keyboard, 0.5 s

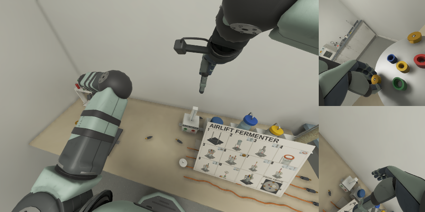R 133 205 300, 0 100 0, 27 0 96, 81, tips 13 -10 103, 18 89 104, 3 90 105, -11 90 102. L -314 521 324, 0 100 0, 25 0 97, 20, tips 12 -23 104, 20 -57 105, 5 -55 105, -8 -35 48. Base. Camera 718, 0 73 68, 100 0 0

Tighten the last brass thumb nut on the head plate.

L> e1 z5 thumb 0 5 0 index 0 -5 1 middle 0 -5 1 ring 0 -1 0
